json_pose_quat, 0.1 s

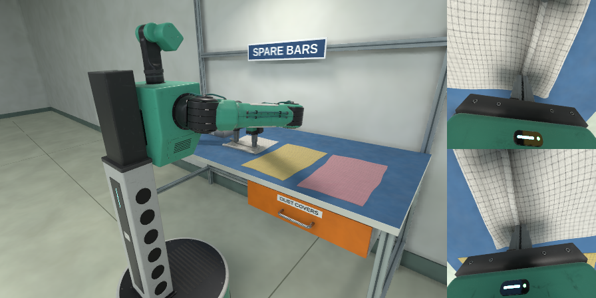R 619 -64 827, -6 0 -100, 100 -1 -6, 2. L 621 78 827, -6 0 -100, -100 0 6, 2. Base. Camera -482 -887 1332, 67 65 -36, 69 -73 -5
{"right": {"position": [0.619, -0.064, 0.827], "rotation": [0.022, -0.710, -0.704, 0.020], "gripper": 0.002}, "left": {"position": [0.621, 0.078, 0.827], "rotation": [0.023, 0.707, -0.706, -0.022], "gripper": 0.002}, "base": [0.000, 0.000, 0.000]}

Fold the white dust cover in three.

{"right": {"position": [0.623, -0.064, 0.819], "rotation": [0.004, -0.710, -0.704, 0.001], "gripper": 0.000}, "left": {"position": [0.624, 0.078, 0.819], "rotation": [0.005, 0.708, -0.706, -0.004], "gripper": 0.005}}
